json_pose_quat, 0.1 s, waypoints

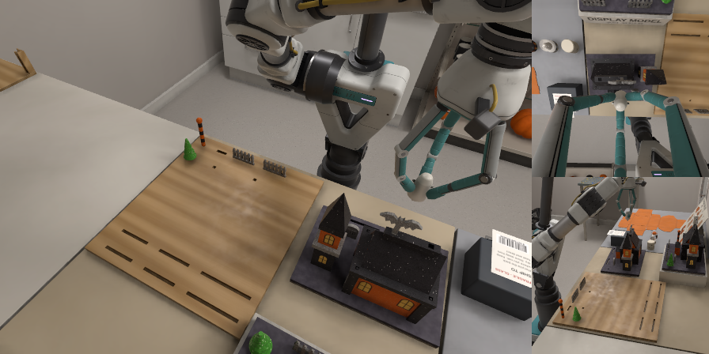R 473 188 301, 0 -1 -100, -48 -88 1, 20, tips 0 -16 199, 14 9 199, -14 8 199. Base. Camera 857 118 651, -61 -30 -74, -46 89 1
{"arm": {"position": [0.473, 0.188, 0.301], "rotation": [0.004, 0.969, -0.245, 0.001], "gripper": 0.020, "thumb": [0.000, -0.016, 0.199], "index": [0.014, 0.009, 0.199], "middle": [-0.014, 0.008, 0.199]}, "base": [0.000, 0.000, 0.000]}

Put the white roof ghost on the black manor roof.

{"arm": {"position": [0.486, 0.227, 0.292], "rotation": [-0.002, 0.965, -0.262, 0.000], "gripper": 0.005, "thumb": [0.000, -0.005, 0.196], "index": [0.002, 0.001, 0.194], "middle": [0.000, 0.000, 0.194]}}
